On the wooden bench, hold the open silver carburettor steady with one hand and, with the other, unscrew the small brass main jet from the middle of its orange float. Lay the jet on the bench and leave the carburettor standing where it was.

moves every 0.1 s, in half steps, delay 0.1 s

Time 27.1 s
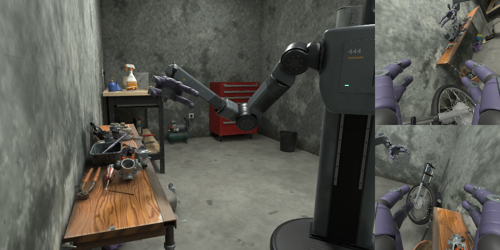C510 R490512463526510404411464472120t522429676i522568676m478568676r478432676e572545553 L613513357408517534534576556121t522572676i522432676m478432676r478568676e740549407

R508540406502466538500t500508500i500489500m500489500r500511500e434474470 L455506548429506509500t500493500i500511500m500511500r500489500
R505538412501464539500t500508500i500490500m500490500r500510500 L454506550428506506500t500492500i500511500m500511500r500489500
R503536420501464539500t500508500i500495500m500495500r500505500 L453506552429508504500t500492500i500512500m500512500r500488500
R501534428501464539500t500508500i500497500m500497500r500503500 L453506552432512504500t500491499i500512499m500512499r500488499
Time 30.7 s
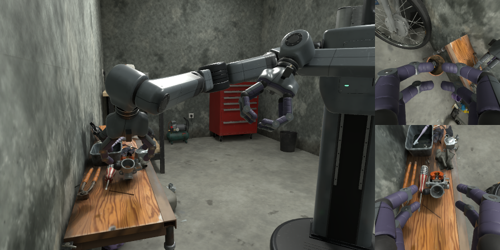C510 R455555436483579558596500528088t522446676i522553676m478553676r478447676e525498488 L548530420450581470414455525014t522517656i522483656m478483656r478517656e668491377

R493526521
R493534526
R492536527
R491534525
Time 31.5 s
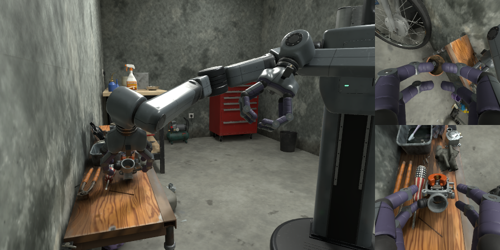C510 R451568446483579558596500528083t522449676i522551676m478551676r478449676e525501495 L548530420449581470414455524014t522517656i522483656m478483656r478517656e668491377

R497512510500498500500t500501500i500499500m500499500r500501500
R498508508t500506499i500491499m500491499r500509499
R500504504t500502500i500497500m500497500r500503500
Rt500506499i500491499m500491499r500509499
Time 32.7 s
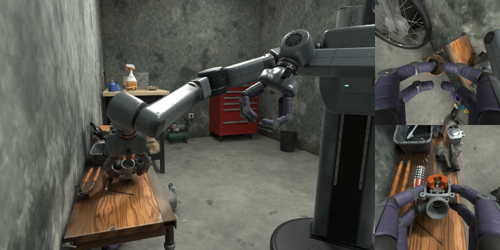C510 R451571448483579558596500528056t522463676i522538676m478536676r478464676e525502496 L548530420449581470414455524014t522517656i522483656m478483656r478517656e668491377

Rm500495500r500505500
Rm500495500r500505500
Ri500499500m500495500r500505500
Rm500495500r500505500
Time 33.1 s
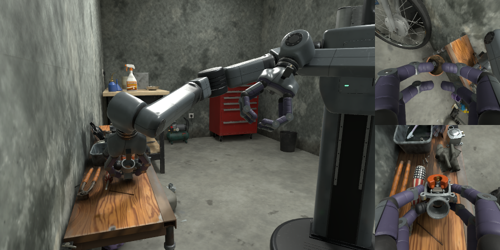C510 R451571448483579558596500528058t522462676i522540676m478530676r478470676e525502496 L548530420449581470414455524014t522517656i522483656m478483656r478517656e668491377

Rm500495500r500505500
Rm500495500r500499500
Rm500495500
Rm500495500
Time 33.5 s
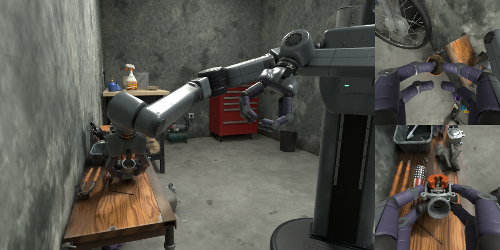C510 R451571448483579558596500528058t522462676i522540676m478523676r478472676e525502496 L548530420449581470414455524014t522517656i522483656m478483656r478517656e668491377

Rm500495500
Rm500495500
Rm500495500
Rm500495500
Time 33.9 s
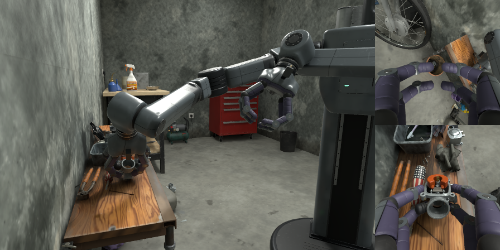C510 R451571448483579558596500528058t522462676i522539676m478518676r478471676e525502496 L548530420449581470414455524014t522517656i522483656m478483656r478517656e668491377

Rt500509498i500488498m500491497r500511497
Rt500517496i500477494m500481492r500523493
Rt500524493i500468490m500474486r500531488
Ri500468490m500478489r500521492
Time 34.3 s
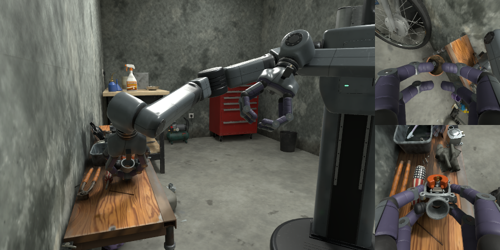C510 R451571448483579558596500528054t523464676i522537676m478512674r478484672e525502496 L548530420449581470414455524014t522517656i522483656m478483656r478517656e668491377

Rt500523493r500512496
Rr500511496
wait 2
R502494501
R502490501
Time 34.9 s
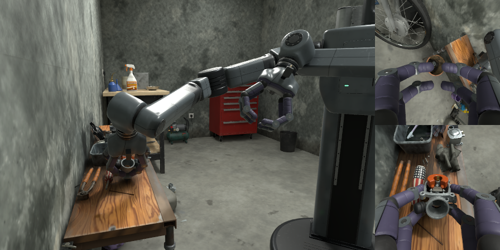C510 R451571448483579558596500528053t523464676i522536676m478512674r478484672e525502496 L548530420449581470414455524014t522517656i522483656m478483656r478517656e668491377

R501484498
R504478497
R505474498t499522493i500469489r500510497
R506470497
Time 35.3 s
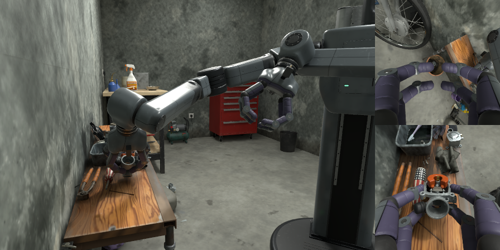C510 R451568448483579558596500529053t523464676i522536676m478512674r478484672e525501497 L548530420450581470414455524014t522517656i522483656m478483656r478517656e668491377

R509470496
R509472496e497486505
R506476497
R505482498
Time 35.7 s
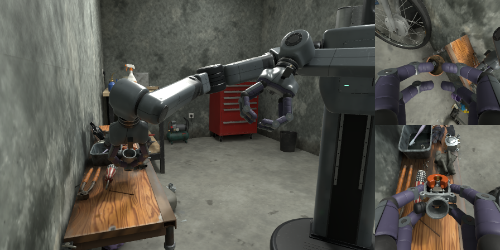C510 R453562447482580558596500529053t523464676i522536676m478512674r478484672e524499499 L548530420449581470414455524014t522517656i522483656m478483656r478517656e668491377

R503490499
hold
hold
Ri501469489m501480490r501509498
hold
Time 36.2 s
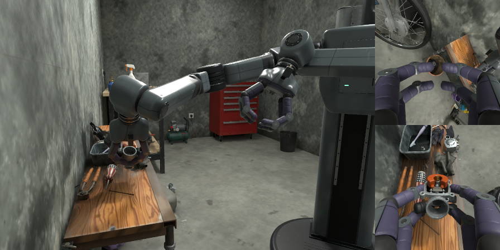C510 R453560447483579558596500528053t523464676i522536676m478512674r478484672e524498499 L548530420450581470414455524014t522517656i522483656m478483656r478517656e668491377

hold
R512494495500506500500 L503500499
R521490491498510499500t499523493m501481491r501509498 L505502498501500498500
R529486489497514496500 L508502498502500496500
R535486487496522495500e499486490 L508500498503502495500
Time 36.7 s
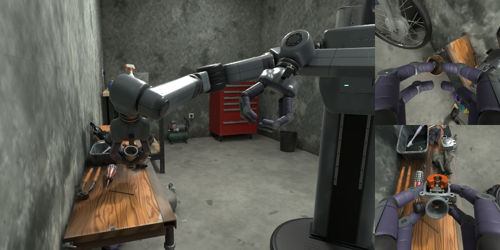C510 R455560446485580558597500525053t523464676i522536675m478511673r478483673e524498498 L548531420450581470414456524014t522517656i522483656m478483656r478517656e669491377

R542486482496528495500e494464485 L511502497503502495500
R550484480497532494500e494450483 L512502495504502493500
R554484477498534492500e497452480 L514500496505502491500
R555486478498534492500e497456480 L515500494505502491500
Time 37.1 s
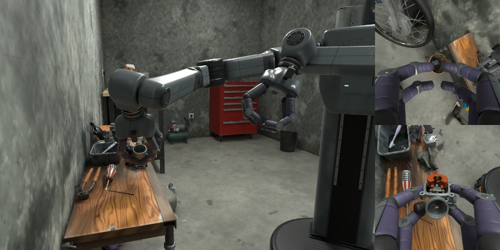C510 R467557441502582557600496502053t523464676i522536675m478511673r478484673e523489494 L551531419454585474412460525014t522517656i522483656m478483656r478517656e670491376

R556490476499534490500e501464482 L515500494504502493500
R559490476499534490500i501469490m501482492r501508498e499470481 L515500494504502493500
R562490475500534491500e501472487 L515500494505502491500
R563492473503534490500e503478486 L515500497505502491500
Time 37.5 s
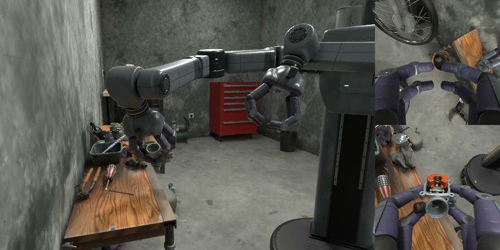C510 R478555437519582554597490479053t523464676i522536675m478511673r478483673e523483492 L554531418458588477410464525014t522517656i522483656m478483656r478517656e671491375

R565494474503534490500i501469489m501482491r501508498e501486489 L515500497504500493500
R566496472503534490500t499524492i501469489m501483492r501508498e499490493 L514500496504500493500
R567496473506534489500e501496494 L514500496505502491500
R568496471507534488500e500500496 L515500494505502491500
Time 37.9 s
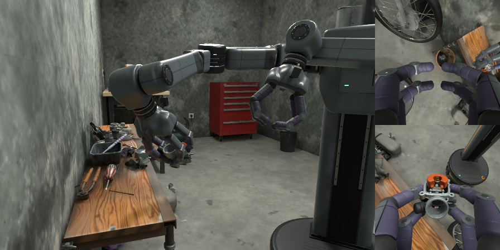C510 R495554430540578547586485452053t523464676i522536675m478511673r478483673e523480490 L557532417464591480408469524014t522517656i522483656m478483656r478517656e672491375

R570498472507532488500 L513500493504502493500
R570498472509532489500 L512502495504502493500
R570498472509532487500 L512500495505502491500
R572500473510532485500i501469489m501483492r501508498 L514502496505502491500
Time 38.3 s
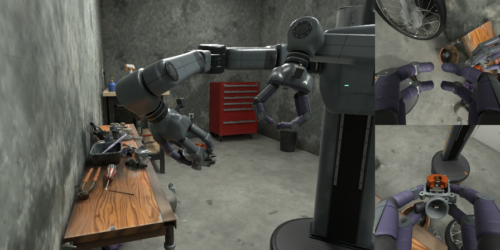C510 R511554424557572540570482431053t522464676i522536675m478511673r478483673e523481491 L560532416469594484407473525014t522517656i522483656m478483656r478517656e673491374

R572502473510532485500i501469489m501483492r501507498 L512504495505502491500
R570500472512530486500i501469489m501483492r501507498e500504509 L511504497505502491500
R572500473512530486500i501469489m501483492r501507498e499500506 L508504498504502493500
R572500473513530484500i501469489m501483492r501507499 L509506496504502493500
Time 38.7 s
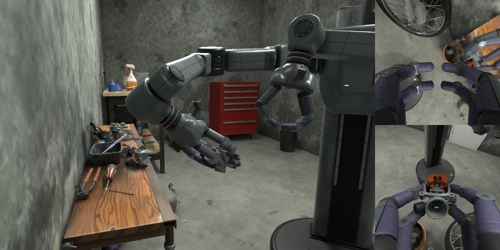C510 R525554419570563532553483417053t522464676i522536675m478511673r478483673e523482492 L562533415475596488406478525014t522517656i522483656m478483656r478517656e674491374

R571502475514528483500i501469489m501483492r501507499 L509508496505502491500
R569502474514528483500i501469489m501483492r501507499 L506508497505502491500
R566500475513524484500i501469489m501483492r501507498 L504508497504502493500
R560498478511520488500i501469489m501483492r501507498 L504510497506502494500
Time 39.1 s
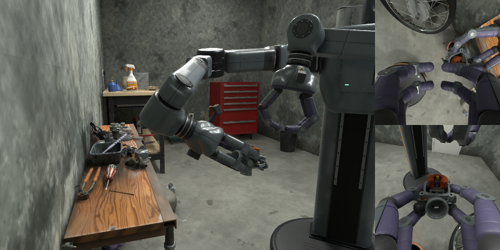C510 R541554413583552522532488406053t522464676i522536675m478511673r478483673e523484494 L564535414480598491405483526014t522517656i522483656m478483656r478517656e674491374

R554498482508514490500i501469489m501483492r501507498e499500502 L503510499506502494500
R543498485506510494500i501469489m501483492r501507498 L501510498503502495500
R532496488i501469489m501484492r501508498 L501510498502500496500
R523496492i501469489m501484493r501508498 L500508500502500496500
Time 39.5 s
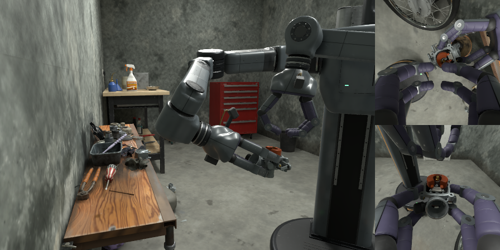C510 R553553408588544515521493402053t522464676i522536675m478511673r478483673e523484494 L565537414485599495405486527014t522517656i522483656m478483656r478517656e673492375

R512498495i501469489m501484493r501508498 L500506500
Ri501469489m501484493r501508498
Ri501469489m501484493r501508498 L500502500
Ri501469489m501484493r501508498
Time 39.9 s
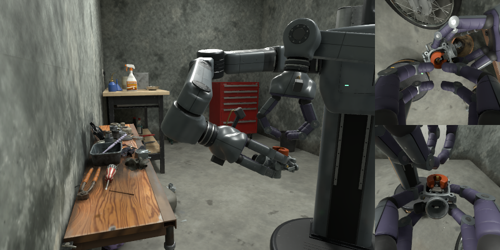C510 R556553407588544515520493402053t522464676i522536675m478511673r478483673e523485494 L565539414486599496405488527014t522517656i522483656m478483656r478517656e672493375

Ri501469489m501484493r501508498
Ri501469489m501484493r501508498
Ri501469489m501484493r501508498 L500500500501500498500
Ri501469489m501484493r501508498 L500502500501502498500
Ri501469489m501484493r501508498 L500506500
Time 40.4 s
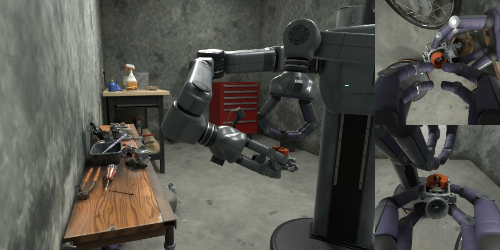C510 R556553407588544515520493402053t522464676i522536675m478511673r478483673e523485494 L565539414487599496404488527014t522517656i522483656m478483656r478517656e672493375

Ri501468489m501484493r501508498 L500510500498504499500
Ri501468489m502484493r501508498 L498514499499506497500
Ri502468489m502484493r501508498 L498516499501506498500
Ri502468488m502484493r501508498 L498516499500504500500
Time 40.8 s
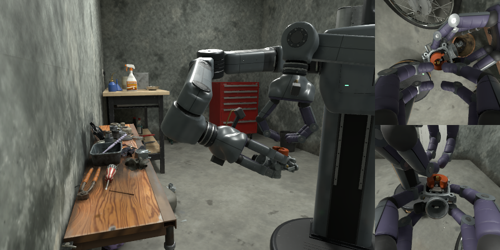C510 R556553407588544515520493402053t522464676i522536675m478511673r478483673e523485494 L564542414488599497405490531014t522517656i522483656m478483656r478517656e671493376

Ri502468488m502484493r501508498 L498512499
Ri502468488m502484493r501508498 L499510502500502500500
Ri502469488m502484493r501508498 L500508500
Ri502469488m502485493r501508498 L500506500
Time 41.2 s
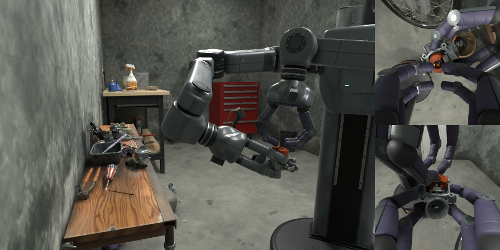C510 R556553407588544515520493402053t522463676i522535675m478511673r478483673e523485494 L564544414488599497406490533014t522517656i522483656m478483656r478517656e671494376

Ri502469488m502485493r501508498
Ri502469488m502485493r501508498
Rt499525492i502469489m502485494r501508498 Lt500495500i500504500m500504500r500496500
Ri502469489m502485494r501508498 Lt500494500i500505500m500505500r500495500
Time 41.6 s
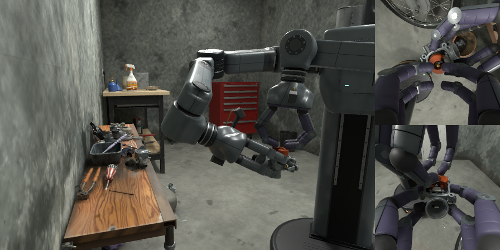C510 R556553407588544515520493402053t522463676i522535675m478511673r478483673e523485494 L564545414488599497406490533014t522517656i522484656m478484656r478517656e671495376

Ri502469489m502485494r501508498 Lr500495500
Ri502468488m502485493r501508498 Lt500496500i500505500m500505500r500495500
Ri502468488m502485493r501508498 Lt500501500i500505500m500505500r500495500
Ri502468489m502485494r501508498 Li500505500m500505500r500495500
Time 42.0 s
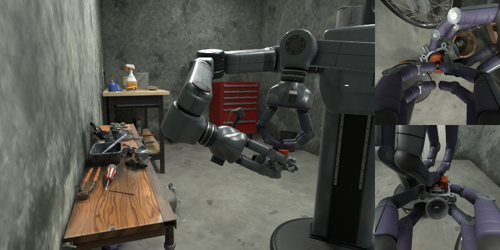C510 R556553407588544515520493402053t522464676i522536675m478511674r478483673e523485494 L564545414488599497406490533002t522511657i522489656m478489656r478511656e671495376

R500498500499500497500i502468489m502485494r501508498 Lt500500499i500501500m500501500r500499500
Ri502469489m502485494r501508498 Lt500496497i500504497m500503497r500496497
Ri502468489m502485494r501508498
Ri502468489m502485494r501508498 Lt500496498m500504497
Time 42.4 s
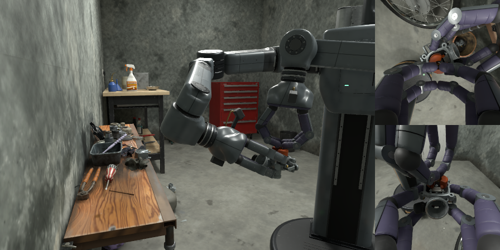C510 R556553407589543515520492402053t522464676i522535675m478511674r478483673e523485494 L564545414488599497406490533001t522511655i522490656m478492655r478508655e672494376

Ri502468489m502485494r501508498 Lt500496499i500505497r500496498
Ri502468489m502485494r501508498 L500500500500498500500i500506497m500504498r500495498
Ri502468489m502485494r501508498 L500500500500492500500t500496498i500507496m500505498r500495497
Ri502468489m502485494r501508498 L497500501502484501500t500495498i500509495m500506497r500494497
Ri502468489m502485494r501508498 L497500501504478502500
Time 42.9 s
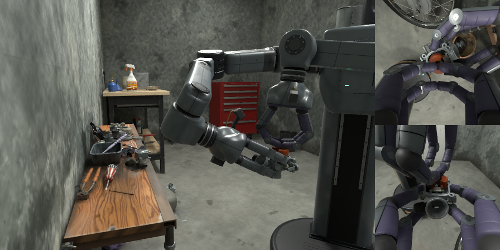C510 R556553407589543515520492402053t522464676i522535675m478511674r478483673e523485494 L563545414488599496404489526001t522510656i522490656m478492654r478507655e671495376

Ri502468489m502485494r501508498 L496500500504472500500t500494497i500510494m500507496r500493496
Ri502468489m502485494r501508498 L496500500504470500500
Ri502468489m502485494r501508498 L495500502504468502500t500493496i500512493m500509495r500491495
Ri502468489m502485494r501508498 L495500502504466502500
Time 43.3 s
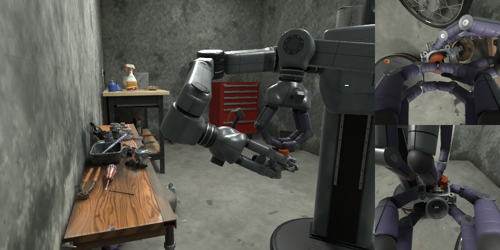C510 R556553407589543515520492402053t522464676i522536675m478511674r478483673e523485494 L562545414488599497401488507001t522510656i522490656m478492654r478507655e670496377

Ri502468489m502485494r501508498 L496500500504466500500t500492495i500513492m500510494r500490494
Ri502468489m502485494r501508498 L494500499504462500500
Ri502468489m502485494r501508498 L492500498506456501500t500491495i500514491m500511494r500489493
Ri502468488m502485494r501508498 L492498498506448501500i500515490m500512493
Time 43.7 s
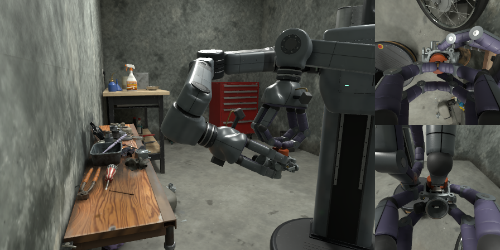C510 R556553407589543515520492402053t522464676i522536675m478511674r478483673e523485494 L561545414488599497404488474001t522510656i522490656m478493654r478507655e668498378

Ri502468488m502486494r501508498 L491498495506440501500t500491494i500516490r500488492
Ri502468488m502486494r501508498 L489498491508428502500
Ri502468488m502486494r501508498 L489498491510416503500t500490493i500517488m500513492r500486491
R499498502500500500500i502468488m502486494r501508498 L489500487511406504500
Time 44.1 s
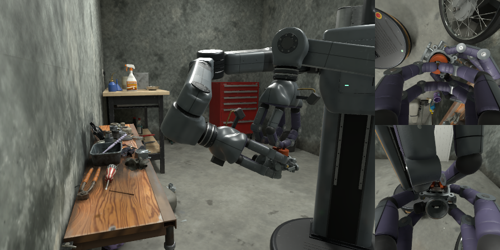C510 R556553407589543515520492402053t522464676i522536675m478511674r478484673e523485494 L558544413489599497427490433001t522510656i522490656m478493654r478507654e667500380

Ri502468488m502486494r501508498 L493500484511400504500t500489493i500519487m500514491r500485490
R500496500i502468488m502486494r501507498 L496498482511398504500
Ri502468488m502486494r501507498 L499498481511398504500t500488492i500520486m500516490r500484489
Ri502468488m502486494r501508498 L503500481511396504500
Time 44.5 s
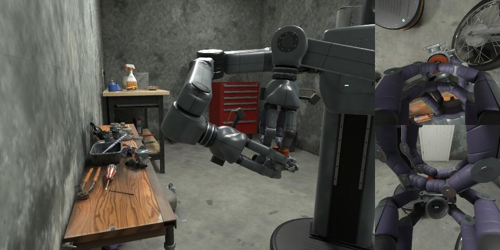C510 R556553407589544515520492402053t522464676i522536675m478511674r478484673e523485494 L557544409489599497494496400001t522510656i522490656m478493654r478507654e665505382

Ri502468488m502486494r501507498 L506502481511396504500t500487491i500521485m500517489r500483488
Ri502468488m502486494r501507498 L510502482511398504500
Ri502468488m502486494r501507498 L513502484511398504500t500486491i500523484m500518488r500481488
Ri502468488m502486494r501507498 L516502488511396504500
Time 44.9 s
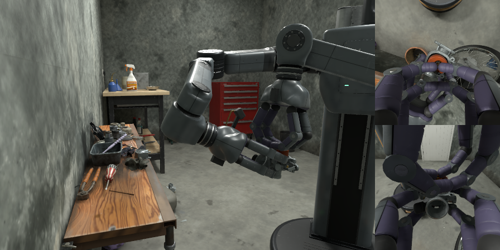C510 R556553407589544515520492402053t522464676i522536675m478511674r478483673e523485494 L558544405488599497574507434001t522510656i522490656m478494654r478507654e667513385

Ri502468488m502486494r501508498 L518502492511396504500
Ri502468488m502486494r501508498 L521502495511398504500
Ri502468488m502486494r501508498 L521504500512398502500
Ri502468488m502486494r501508498 L520504502512398502500
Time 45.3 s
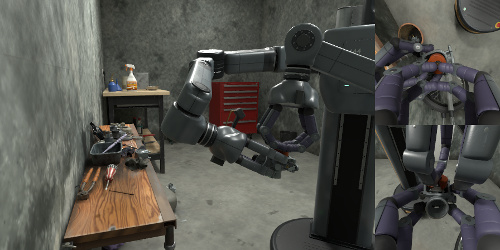C510 R556553407589544515520492402053t522464676i522535675m478511674r478483673e523485494 L563544403488599497599512508001t522510656i522490656m478493654r478507654e668522389

Ri502468488m502486494r501508498 L519504506511396504500
Ri502468488m502486494r501508498 L517504511511396504500e501540530
Ri502468488m502486494r501508498 L515502515511400501500e501526523
Ri502468488m502486494r501508498 L512502516511406501500e502512508
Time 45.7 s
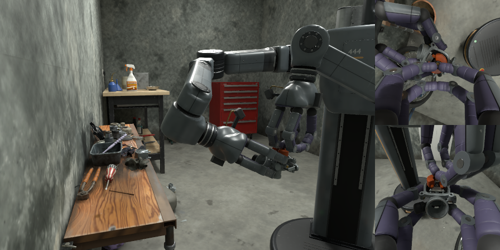C510 R556553407589544515520492402053t522464676i522535675m478511674r478484673e523485494 L566545405488599497570511570001t522510656i522490656m478493654r478507654e669529394

Ri502468488m502486494r501507498 L509502516510410503500e505504498
Ri502468488m502486494r501507498 L506502517510410503500e504502497
Ri502468488m502486495r501508498 L504502518511410504500e500500500
Ri502468488m502486495r501508498 L499502518512408502500e497498501
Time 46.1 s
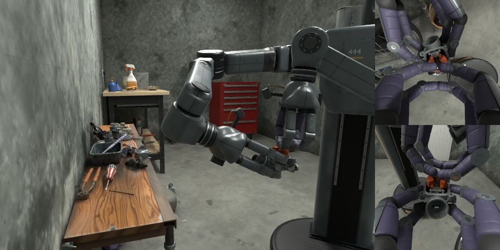C510 R556553407589544515520492402053t522463676i522535675m478511674r478483673e523485494 L567545409488599497499503600001t522510656i522490656m478493654r478507654e670531395

Ri502468488m502487495r501508498 L498502517512406502500e494498503
Ri502468488m502487495r501508498 L494502515510412503500e493498505
Ri502468488m502486495r501508498 L493500512508428502500e493498505
Ri502468488m502486495r501507498 L495500509506448501500t500491494i500516489m500512492r500487492e494498503
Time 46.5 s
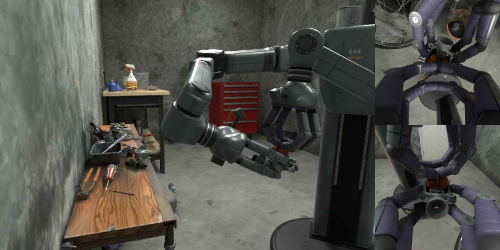C510 R556553407589544515520492402053t522464676i522535675m478511674r478484673e523485494 L566545412488599496443496582001t522510656i522490656m478493654r478507654e669531396

Ri502468488m502486495r501507498 L497500505504474500500t500498499i500504498m500503499r500497499e496500503
Ri502468488m502486494r501508498 Lt500501500i500499500m500499500r500501500
Ri502468488m502487494r501508498 L500500500500500500500t500503500i500497500m500498500r500502500
Ri502468488m502487494r501508498 Lt500504500i500496500m500497499r500503499
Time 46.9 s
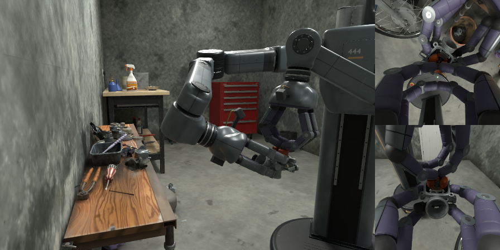C510 R556553407589544515520492402053t522464676i522535675m478511674r478483674e523485494 L566545412488599497429494570002t522511656i522490656m478492655r478508655e668530396

Ri502468488m502487495r501508498 Lt500506500i500494500m500495500r500506500
Ri502468488m502487495r501507498 Lt500504500i500496500m500495501
Ri502468488m502486495r501507498 Lt500502500m500495501r500505501
Ri502468488m502486495r501507498 Li500499500m500497501
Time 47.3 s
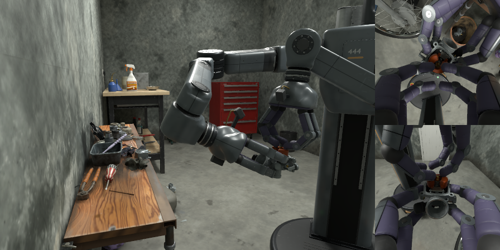C510 R556553407589544515520492402053t522464676i522535675m478511674r478484673e523485494 L566545412488599497429494571012t522516656i522485656m478487655r478514655e668530396

Ri502468488m502487495r501507498
Ri502468488m502487495r501508498
Ri502468488m502487495
Ri502468488m502487495r501507498
Ri502468488m502487495r501507498
Ri502468488m502487495
Ri502468488m502487495 L503500499500508500500
Ri502468488m502487495 L505498496496532500500e514472467
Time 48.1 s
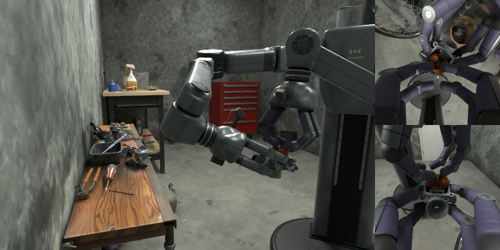C510 R556553407589544515520492402053t522464676i522535675m478511674r478484674e523485494 L566545412488599497430494571013t522516656i522484656m478485655r478515655e668530396

Ri502468488m502487495 L507498492492556498500e523436433
Ri502468488m502487495 L508498486492574498500e524434436
Ri502468488m502487495 L507498483492586498500e521454457
Ri502468488m502487495 L504498484490592497500e516464470
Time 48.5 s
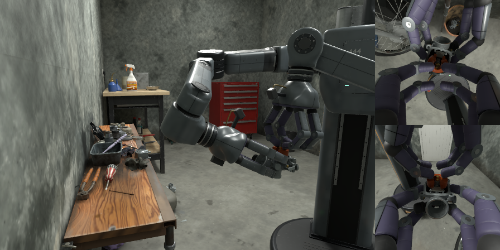C510 R556553407589544515520492402053t522464676i522535675m478511674r478484673e523485494 L567545410488599496469500595013t522516656i522484656m478485655r478515655e671520386

Ri502468488m502487495 L502498483489594496500e512464475
Ri502468488m502487495 L498498483489594496500
Ri502468488m502487495 L495498484490594497500
Ri502468488m502487495 L493498484490596497500
